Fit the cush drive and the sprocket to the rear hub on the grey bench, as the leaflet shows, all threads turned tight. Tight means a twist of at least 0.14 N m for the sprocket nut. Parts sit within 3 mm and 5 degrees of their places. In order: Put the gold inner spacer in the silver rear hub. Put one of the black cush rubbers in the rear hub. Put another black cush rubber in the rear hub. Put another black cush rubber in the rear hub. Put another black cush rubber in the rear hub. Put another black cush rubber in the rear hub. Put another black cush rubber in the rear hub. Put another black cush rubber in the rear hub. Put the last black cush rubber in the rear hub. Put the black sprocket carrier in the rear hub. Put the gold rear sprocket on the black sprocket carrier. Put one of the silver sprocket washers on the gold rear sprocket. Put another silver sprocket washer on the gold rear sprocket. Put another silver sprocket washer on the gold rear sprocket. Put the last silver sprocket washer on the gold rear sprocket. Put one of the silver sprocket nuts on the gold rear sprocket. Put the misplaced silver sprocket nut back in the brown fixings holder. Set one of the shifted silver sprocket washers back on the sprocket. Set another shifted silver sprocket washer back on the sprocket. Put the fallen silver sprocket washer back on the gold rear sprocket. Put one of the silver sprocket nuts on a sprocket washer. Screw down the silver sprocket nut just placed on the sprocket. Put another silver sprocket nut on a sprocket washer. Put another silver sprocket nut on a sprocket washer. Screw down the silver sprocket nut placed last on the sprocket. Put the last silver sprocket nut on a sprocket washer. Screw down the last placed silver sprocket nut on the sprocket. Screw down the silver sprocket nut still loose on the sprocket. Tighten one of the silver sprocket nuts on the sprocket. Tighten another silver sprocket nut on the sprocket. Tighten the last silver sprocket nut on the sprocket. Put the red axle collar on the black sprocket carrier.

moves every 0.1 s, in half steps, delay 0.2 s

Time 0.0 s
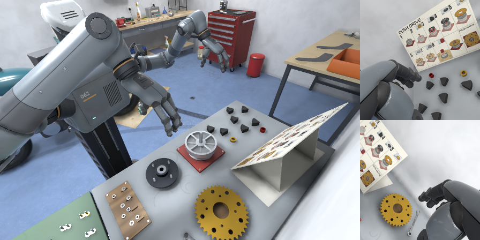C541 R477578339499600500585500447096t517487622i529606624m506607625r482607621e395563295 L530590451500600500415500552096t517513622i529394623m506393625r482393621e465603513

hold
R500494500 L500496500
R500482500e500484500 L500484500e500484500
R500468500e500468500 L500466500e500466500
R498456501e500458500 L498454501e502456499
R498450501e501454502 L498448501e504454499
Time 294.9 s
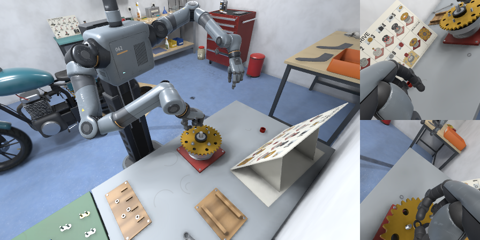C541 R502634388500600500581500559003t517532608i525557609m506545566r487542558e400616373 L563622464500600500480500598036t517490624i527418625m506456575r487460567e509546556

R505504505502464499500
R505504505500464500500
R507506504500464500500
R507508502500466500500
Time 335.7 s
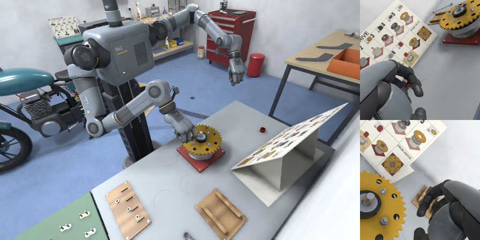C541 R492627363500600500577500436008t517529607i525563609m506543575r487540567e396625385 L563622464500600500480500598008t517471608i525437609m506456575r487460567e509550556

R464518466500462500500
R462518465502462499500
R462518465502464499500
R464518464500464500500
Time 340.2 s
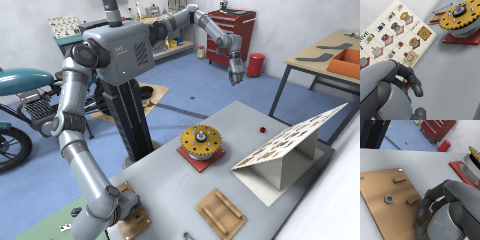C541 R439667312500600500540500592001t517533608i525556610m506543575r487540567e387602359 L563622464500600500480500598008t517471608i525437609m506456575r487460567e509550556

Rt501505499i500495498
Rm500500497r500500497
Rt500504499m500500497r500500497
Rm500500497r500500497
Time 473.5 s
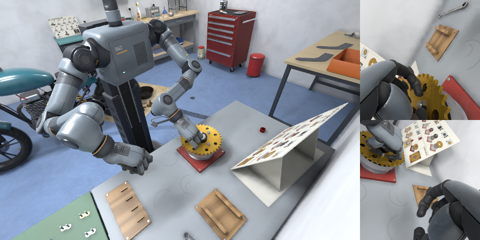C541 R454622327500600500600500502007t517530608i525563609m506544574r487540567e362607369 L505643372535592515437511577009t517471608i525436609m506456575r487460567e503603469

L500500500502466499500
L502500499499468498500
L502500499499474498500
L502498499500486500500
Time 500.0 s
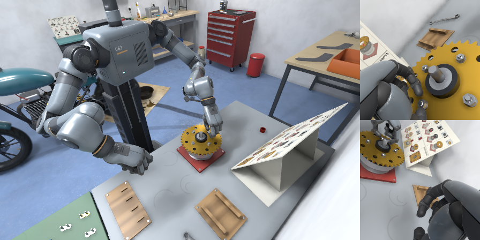C541 R454622327500600500600500502007t517530608i525563609m506544574r487540567e362607369 L524643388500600500457500590009t517472608i526436609m506456575r487459566e513608499

L499500502502466499500
L498500501502466499500
L500500500500468500500
L500500500500466500500e489504480
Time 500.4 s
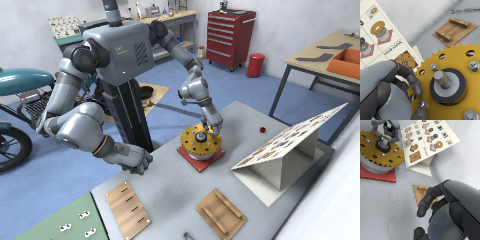C541 R454622327500600500600500502007t517530608i525563609m506544574r487540567e362607369 L524643388499600500435500576009t517472608i526436609m506456575r487459566e509611496

L501500502501466498500
L501498502501468498500
L501500502500470500500
L500500500500476500500
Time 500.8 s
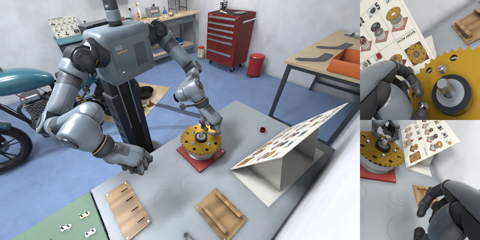C541 R454622327500600500600500502007t517530608i525563609m506544574r487540567e362607369 L524643388500600500418500557009t517472608i526436609m506456575r487459566e506612492

L500500500500486500500
hold
Lt500499500
hold
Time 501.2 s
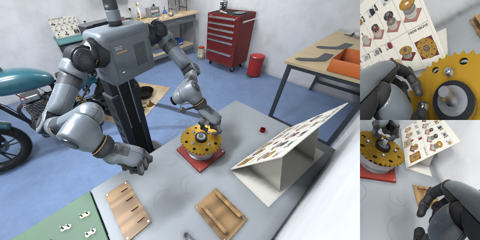C541 R454622327500600500600500502007t517530608i525563609m506544574r487540567e362607369 L524643388500600500409500541009t517472608i526436609m506456575r487459566e504614488

Lt500498500i500503500
L498502501t500501500i500505500
L497502503t500501500
Li500505500
L499500502i499505500
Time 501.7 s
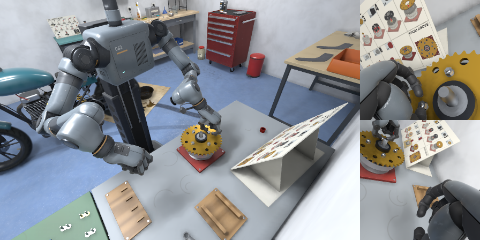C541 R454622327500600500600500502007t517530608i525563609m506544574r487540567e362607369 L524644388500600500409500541007t517471608i525438609m506456575r487459566e504614488

Li499505500
Li500503500
Lt501492497i500506496m500500499r500500499
Lt502482492i499514490m500500497r500500497
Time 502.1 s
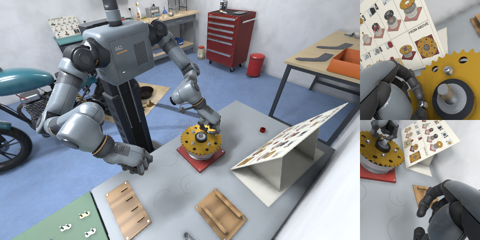C541 R454622327500600500600500502007t517530608i525563609m506544574r487540567e362607369 L524644389500600500409500541006t517472608i525443609m506456575r487459566e503614488

Lt504473485i498522482
Lt505473484i498523480m500500497r500500497
L500500500500502500500t506471483i498526478m500500497r500500497
L500500500500510500500t506471482m500500497
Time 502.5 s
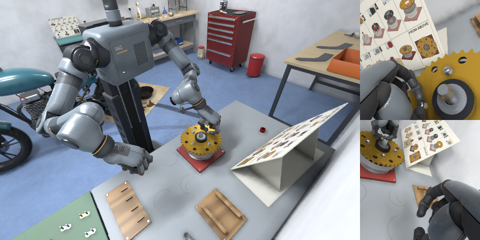C541 R454622327500600500600500502007t517530608i525563609m506544574r487540567e362607369 L524644389500600500409500541001t517468607i525445609m506456573r487459564e503614488

L500500500500518500500i498527477m500500497r500500497
L500502500500522500500i498527475m500500497r500500497
L502502499500524500500
L502502499500524500500m500500497r500499497
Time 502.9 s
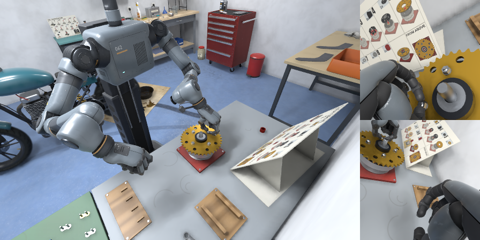C541 R454622327500600500600500502007t517530608i525563609m506544574r487540567e362607369 L523643389500600500413500549000t516467608i525444610m506456569r487459561e505613491

L500502500500524500500
L500502500500522500500t507472481m500500497
L502502499500522500500
L502502499500524500500m500499498r500499499
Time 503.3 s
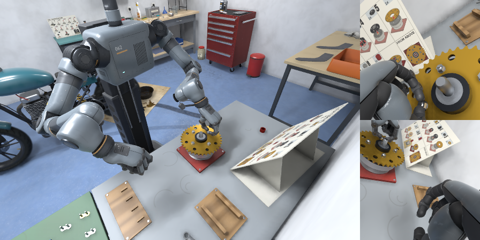C541 R454622327500600500600500502007t517530608i525563609m506544574r487540567e362607369 L523643388500600500422500562000t516467608i525444610m506456566r487459558e507613493

L500502500500524500500
L500502500500524500500
L502502499500524500500e516486512
L502502499500522500500
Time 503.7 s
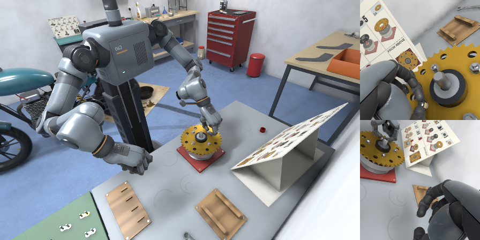C541 R454622327500600500600500502007t517530608i525563609m506544574r487540567e362607369 L524643388500600500434500575001t517467608i525444610m506455563r486458556e509611496

L500502500501522502500
L500502500501524502500
L500504500500524500500
L500504500500522500500
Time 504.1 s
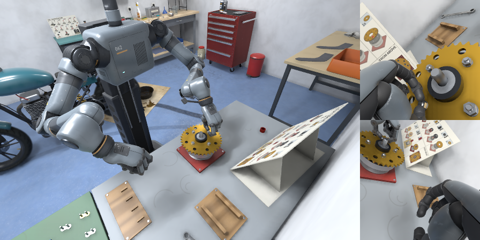C541 R454622327500600500600500502007t517530608i525563609m506544574r487540567e362607369 L524643388500600500450500587001t517467608i525444610m506455563r486457556e512608499

L500502500500522500500
L502502499502524499500
L502504499502524499500
L500504500500522500500
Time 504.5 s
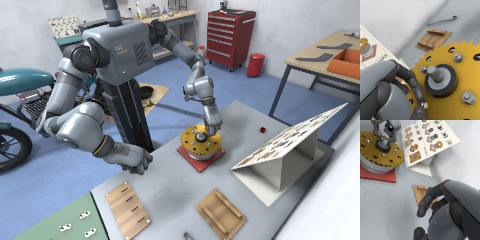C541 R454622327500600500600500502007t517530608i525563609m506544574r487540567e362607369 L523643388500600500464500593001t517467608i525444610m506455563r486457556e514606500

L501504502500520500500
L501504502500514500500
hold
hold
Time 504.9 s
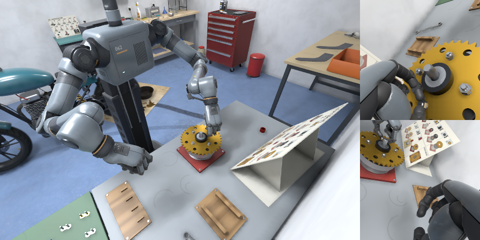C541 R454622327500600500600500502007t517530608i525563609m506544574r487540567e362607369 L523643387500600500481500598001t516467608i525444610m506455563r486457556e516604501

L500500500500500500500
hold
hold
hold
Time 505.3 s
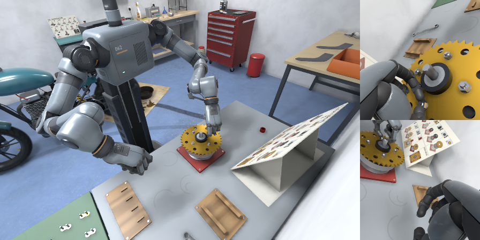C541 R454622327500600500600500502007t517530608i525563609m506544574r487540567e362607369 L523643387500600500484500599001t516467608i525444610m506455563r486457556e516603501

Lt506475485i498525479
Lt502489495i499512493
Lt500501500i500499500
hold
Lt500502500i500498500
Lt500503500i500497500
Lt500505500i500495500m500500501r500500501
Lt501506500i501492499m500501505r500501505
Lt501502500i501495499m500500506
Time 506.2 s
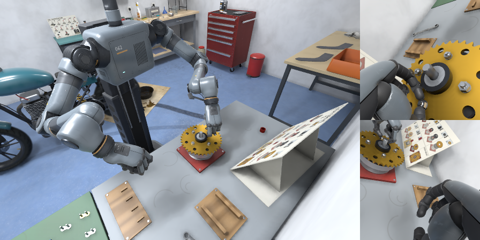C541 R454622327500600500600500502007t517530608i525563609m506544574r487540567e362607369 L523643387500600500483500599005t516469608i525442610m506455563r486457556e516603501

Lt501499500m500500506r500501505
Lm500500506r500501505
Lm500501505r500501505
Lm500501504r500501504
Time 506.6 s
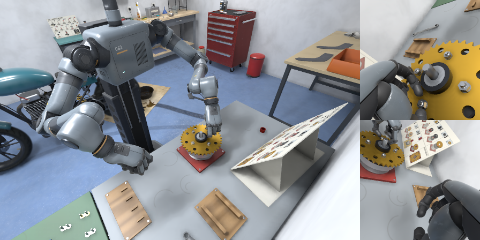C541 R454622327500600500600500502007t517530608i525563609m506544574r487540567e362607369 L523643387500600500483500599010t517472608i526436609m506455570r487459562e516603501

hold
hold
L501500502500486500500
L501502502500474500500
L500502500500468500500
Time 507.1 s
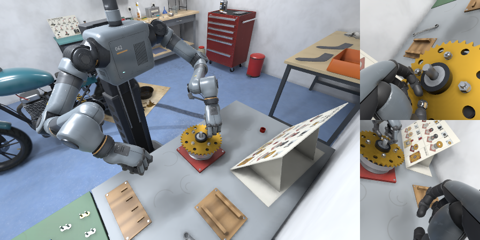C541 R454622327500600500600500502007t517530608i525563609m506544574r487540567e362607369 L523643387500600500483500599009t517471608i526436609m506457574r487460566e516603501

L501502502502464499500
L501500502500464500500
L500500500500464500500
L500500500500464500500
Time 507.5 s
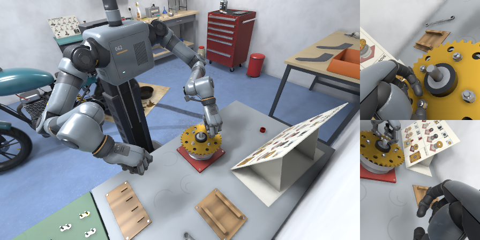C541 R454622327500600500600500502007t517530608i525563609m506544574r487540567e362607369 L524644388500600500461500592009t517471608i526436609m506457574r487460566e513607500

L501500502500464500500
L498500501500464500500
L498498501502464499500
L500500500502464499500e489506476
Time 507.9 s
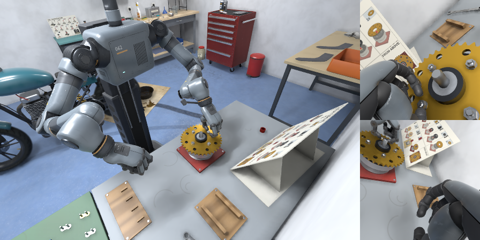C541 R454622327500600500600500502007t517530608i525563609m506544574r487540567e362607369 L524644388499600500437500578009t517471608i526436609m506457574r487460566e509611497

L500500500500464500500
L500500500500468500500
L501500502502472499500
L500498500501484498500
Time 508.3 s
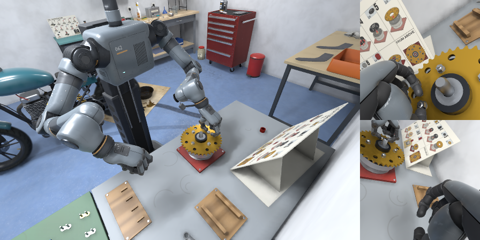C541 R454622327500600500600500502007t517530608i525563609m506544574r487540567e362607369 L523644388499600500416500555009t517471608i526436609m506457574r487460566e505613491

L500500500
L501502502500500500500
hold
L500500500
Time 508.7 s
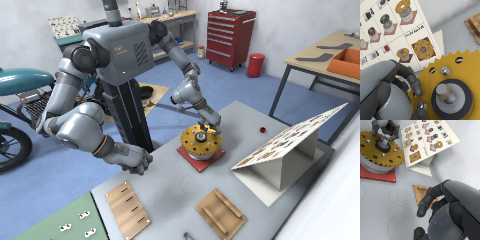C541 R454622327500600500600500502007t517530608i525563609m506544574r487540567e362607369 L523644388500600500411500546009t517471608i526436609m506457574r487460566e504614489

hold
L500498500t500496500i500505500
L499498504
Lt500499500i500505500
Lt500503500i500505500
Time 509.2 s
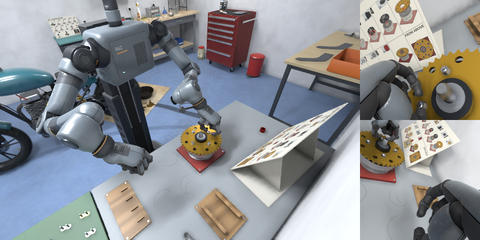C541 R454622327500600500600500502007t517530608i525563609m506544574r487540567e362607369 L523644388500600500411500546008t517471608i525436609m506457574r487460566e504614489

Lt500503500i500505500
Li500505500
Li500501500
Lt501492497i500506496m500500499r500500499
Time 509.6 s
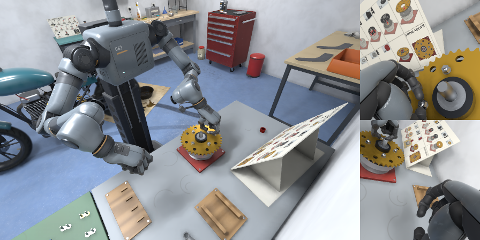C541 R454622327500600500600500502007t517530608i525563609m506544574r487540567e362607369 L523644389500600500411500546005t517471608i525443609m506457574r487460566e504614489

Lt502482492i499515489m500500497r500500497
Lt504473485i498522481
Lt505473484i498524479m500500497r500500497
L501500502500504500500t506471482i498526477m500500497r500500497
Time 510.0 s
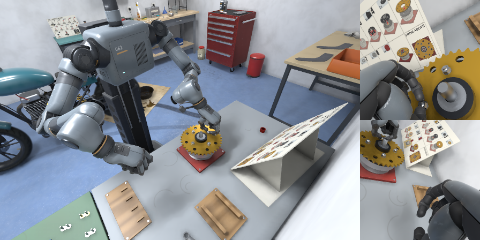C541 R454622327500600500600500502007t517530608i525563609m506544574r487540567e362607369 L523643389500600500411500546001t517468607i525445609m506456573r487460565e504614489

L500500500500514500500i498527477m500500497
L500502500500520500500i498527476m500500497r500500497
L500502500500522500500m500500497r500500497
L500502500500522500500
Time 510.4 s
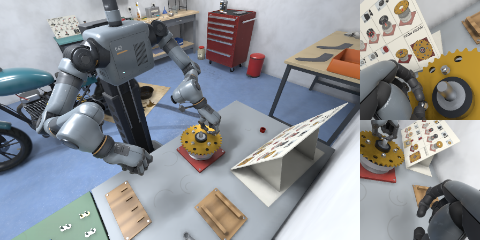C541 R454622327500600500600500502007t517530608i525563609m506544574r487540567e362607369 L523643389500600500415500552000t517467607i525444610m506456569r487460561e505613491

L502502499500522500500i498528475m500500497r500499498
L500502500500522500500
L500502500500522500500
L500502500500522500500m500499498r500499499
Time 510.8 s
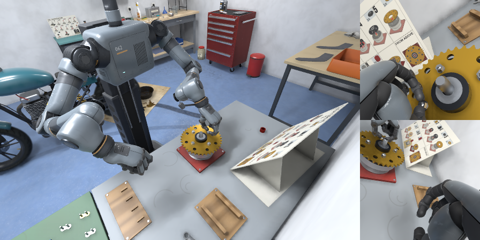C541 R454622327500600500600500502007t517530608i525563609m506544574r487540567e362607369 L523643388500600500423500564000t517467607i525444610m506456566r487460559e507613494

L500502500500522500500
L500502500500522500500e514486515
L500502500501522502500r500499499
L500502500501522502500
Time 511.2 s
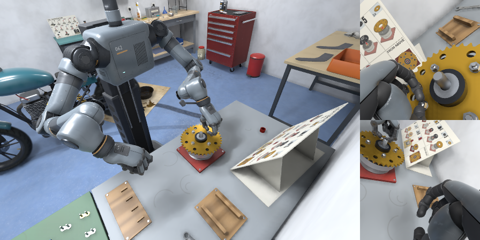C541 R454622327500600500600500502007t517530608i525563609m506544574r487540567e362607369 L523643388500600500435500576000t517467607i525444610m506456564r487458557e509611496

L500504500500522500500
L500504500500522500500
L500502500500522500500
L500504500500522500500
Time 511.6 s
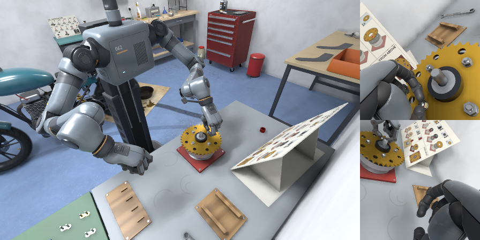C541 R454622327500600500600500502007t517530608i525563609m506544574r487540567e362607369 L524643388500600500448500586000t517467607i525444610m506455563r486457557e512608499

L500504500500522500500
L499504502500524500500
L499504502500522500500
L500504500500522500500
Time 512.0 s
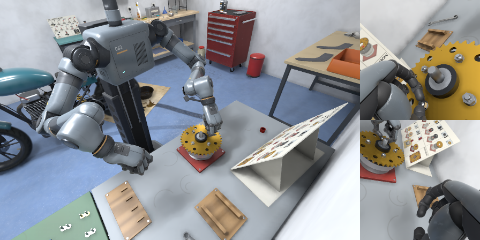C541 R454622327500600500600500502007t517530608i525563609m506544574r487540567e362607369 L524643388500600500463500593001t517467607i525444610m506455563r486457557e514606500

L500504500501522502500
L499504502501518502500
hold
hold
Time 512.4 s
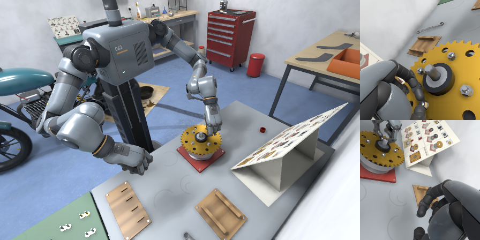C541 R454622327500600500600500502007t517530608i525563609m506544574r487540567e362607369 L524643387500600500479500598001t517467608i525444610m506455563r486457557e516604501

L500500500500500500500
hold
hold
hold
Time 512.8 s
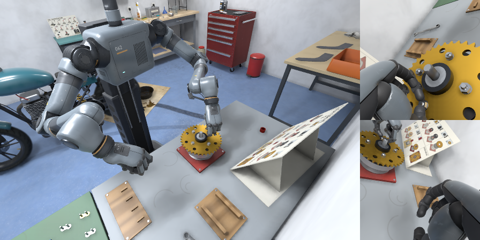C541 R454622327500600500600500502007t517530608i525563609m506544574r487540567e362607369 L524643387499600499482500598001t517467608i525444610m506455563r486457557e516603501

L500500500
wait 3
Lt506473483i498527475
Lt503486493i499515490
Lt500501500i500501500
Li500499500
Lt500502500i500498500
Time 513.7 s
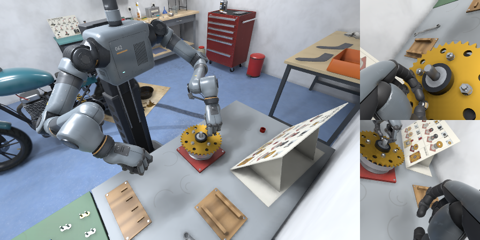C541 R454622327500600500600500502007t517530608i525563609m506544574r487540567e362607369 L524643387499600499482500598001t517467608i525444610m506455563r486457557e516603501

Lt500503500i500497500
Lt500504500i500496500
Lt500505500i501493500m500501505r500501504
Lt500502500i501495499m500500506r500502506
Lm500500506r500502507
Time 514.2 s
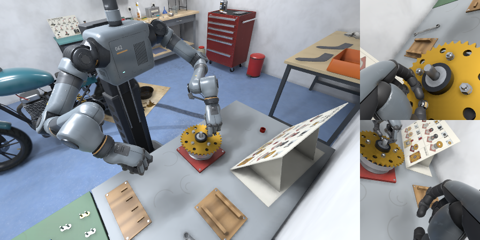C541 R454622327500600500600500502007t517530608i525563609m506544574r487540567e362607369 L524643387499600500482500598007t517471607i525439610m506456564r486458557e516603501

Lt500499500m500500506r500501506
Lm500500505
Lm500500504r500500503
hold
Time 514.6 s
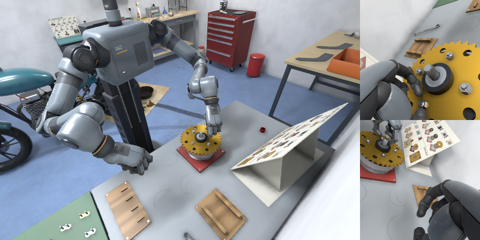C541 R454622327500600500600500502007t517530608i525563609m506544574r487540567e362607369 L524643387499600499482500598009t517472607i525436609m506456571r487460564e516603501

Lm500500501
Lm500500501
L499500502500494500500
L499502502502482499500
L499504502502472499500
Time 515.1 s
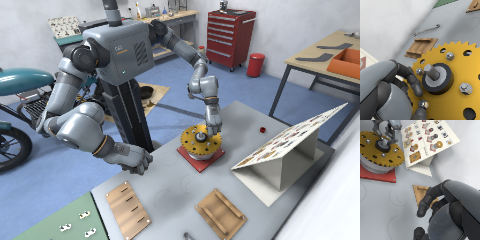C541 R454622327500600500600500502007t517530608i525563609m506544574r487540567e362607369 L524643387500600499482500598009t517471607i525436609m506456575r487460567e516603501

L498502501500466500500
L498500501500464500500
L500498500500464500500
L501500502499466498500
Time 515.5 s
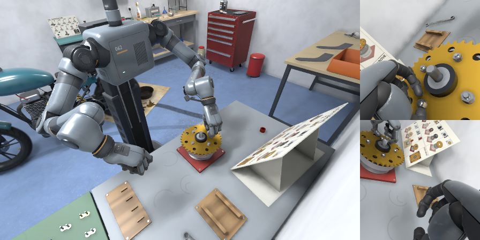C541 R454622327500600500600500502007t517530608i525563609m506544574r487540567e362607369 L523643388499600500458500591009t517471607i525436609m506456575r487460567e513607500

L501500502499466498500
L500500500502464499500
L500500500502464499500
L499500498500464500500
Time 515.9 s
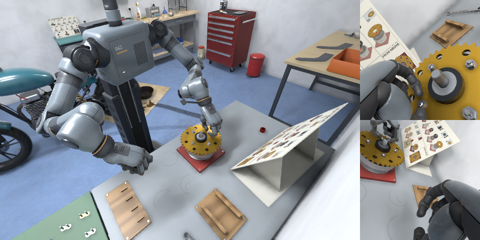C541 R454622327500600500600500502007t517530608i525563609m506544574r487540567e362607369 L523643388500600500438500578009t517471607i525436609m506456575r487460567e510610498

L500500500500466500500e488506478
L501500502500466500500
L500498500500464500500
L500500500502466499500
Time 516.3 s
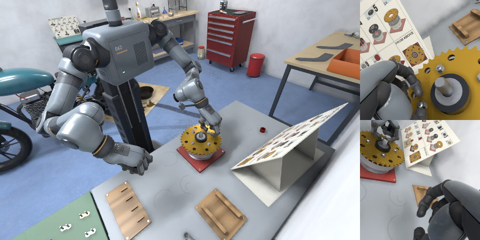C541 R454622327500600500600500502007t517530608i525563609m506544574r487540567e362607369 L523643388500600500419500559009t517471607i525436609m506456575r487460567e506612493

L500500500502470499500
L500500500500480500500
hold
L501500502
